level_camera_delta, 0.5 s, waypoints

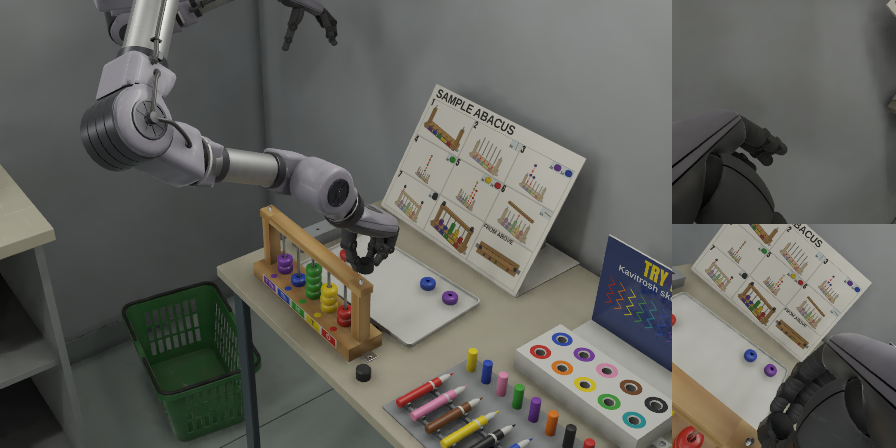R 46 871 1198, 0 100 0, 76 0 65, 20, tips 15 28 124, 22 63 125, 5 63 125, -12 43 56, -28 40 51. L -67 783 1952, 0 100 0, -93 0 -36, 96, tips 15 12 123, 26 -105 124, 5 -106 125, -16 -106 122, -40 -102 103. Base. Camera 1073, 0 55 83, 100 0 0

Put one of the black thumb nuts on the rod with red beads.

R493514502500500500485t502517495i499490497m500494498r500500500l500500500 L500500500 B500500500
